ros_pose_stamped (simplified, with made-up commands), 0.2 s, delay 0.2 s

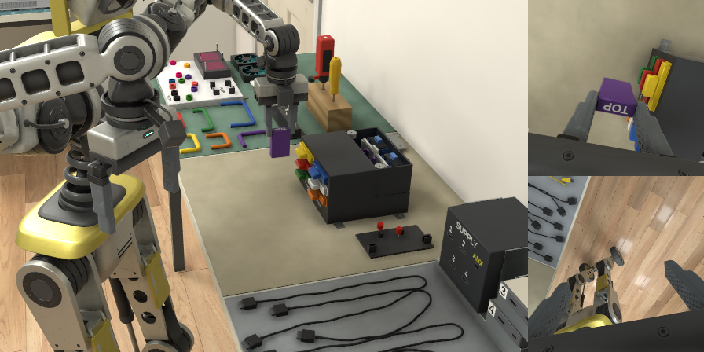R 290 -349 413, 0 0 -100, -29 -96 0, 110. L 269 357 181, 0 0 -100, 85 53 0, 42. Base. Camera 691 -1079 931, -26 82 -50, 95 31 1
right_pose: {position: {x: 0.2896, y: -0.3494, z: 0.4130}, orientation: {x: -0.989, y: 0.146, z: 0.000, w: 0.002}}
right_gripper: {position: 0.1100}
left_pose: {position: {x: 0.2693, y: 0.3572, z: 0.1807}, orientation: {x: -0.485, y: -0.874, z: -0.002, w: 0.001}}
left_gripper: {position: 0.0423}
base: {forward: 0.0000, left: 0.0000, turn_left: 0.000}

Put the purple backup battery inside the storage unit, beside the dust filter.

right_pose: {position: {x: 0.2896, y: -0.3495, z: 0.4130}, orientation: {x: -0.989, y: 0.146, z: 0.000, w: 0.002}}
left_pose: {position: {x: 0.3375, y: 0.3562, z: 0.2200}, orientation: {x: -0.198, y: -0.980, z: -0.001, w: 0.002}}
left_gripper: {position: 0.0346}
base: {forward: -0.0002, left: 0.0001, turn_left: 0.000}
